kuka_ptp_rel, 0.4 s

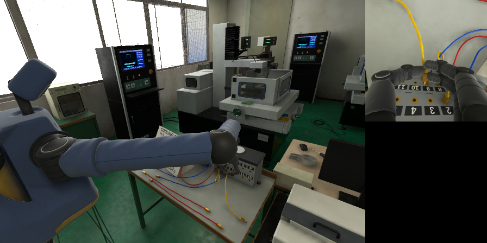R joints 96 53 -112 81 -69 12 20, 837 -495 991, 2 13 -99, -15 98 12, 2, tips 0 -15 159, 15 5 161, -15 13 161. Torso joints 834. Base. Camera -15 -938 1787, 67 63 -40, 66 -74 -7

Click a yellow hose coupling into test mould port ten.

PTP_REL {A1 -5.93, A2 -3.92, A3 0.41, A4 -8.71, A5 4.93, A6 0.43, A7 3.15}
GRIP(0.0)
SET_thumb({thumb_x 0.0, thumb_y 2.2, thumb_z -1.2})
SET_index({index_x 0.0, index_y -2.4, index_z -1.4})
SET_middle({middle_x 0.0, middle_y -2.0, middle_z -1.2})
SET_torso({t1 2.5})
